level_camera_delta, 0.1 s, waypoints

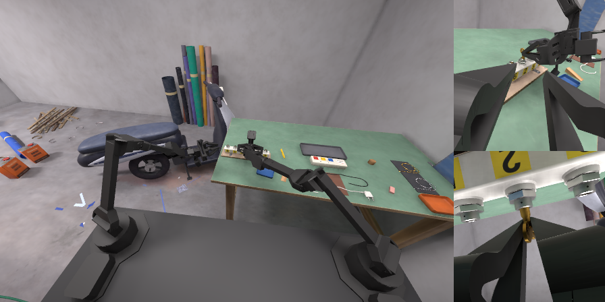R 154 623 751, 19 45 87, -98 2 20, 5. L -58 567 674, 94 5 34, 34 0 -94, 26. Camera 1514, 0 66 75, 100 0 0

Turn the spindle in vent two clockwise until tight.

R499503500501499501513 L499500499500501500500
